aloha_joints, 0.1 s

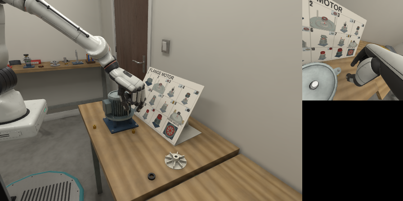R joints 18 9 116 -28 23 24, 617 -184 151, 0 0 -100, 87 -49 0, 18, tips 21 38 176, 22 94 178, 9 62 106, -14 57 94, -30 55 85. Torso joints 504. Base. Camera 459 -889 512, 30 86 -41, 95 -32 3
[0.307, 0.158, 2.029, -0.483, 0.397, 0.421, 0.13, 0.021, 0.038, 0.176, 0.022, 0.094, 0.178, 0.009, 0.062, 0.106, -0.014, 0.057, 0.094, -0.030, 0.055, 0.085, 0.504, 0.000, 0.000, 0.000]

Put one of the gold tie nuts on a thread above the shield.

[0.345, 0.180, 2.046, -0.186, 0.314, 0.066, 0.14, 0.022, 0.038, 0.176, 0.022, 0.095, 0.178, 0.009, 0.061, 0.106, -0.014, 0.057, 0.094, -0.030, 0.055, 0.085, 0.504, 0.000, 0.000, 0.000]
